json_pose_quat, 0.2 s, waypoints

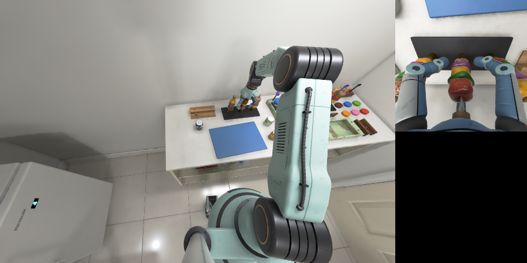R 602 -79 79, 1 0 -100, 37 93 0, 56, tips 0 -36 147, 31 18 147, -31 18 147. Base. Camera 31 211 731, 49 0 -87, 1 -100 0
{"arm": {"position": [0.602, -0.079, 0.079], "rotation": [0.005, 0.189, 0.982, 0.000], "gripper": 0.056, "thumb": [0.000, -0.036, 0.147], "index": [0.031, 0.018, 0.147], "middle": [-0.031, 0.018, 0.147]}, "base": [0.000, 0.000, 0.000]}

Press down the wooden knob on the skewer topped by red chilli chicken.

{"arm": {"position": [0.601, -0.079, 0.072], "rotation": [-0.001, 0.189, 0.982, -0.001], "index": [0.032, 0.019, 0.147]}}
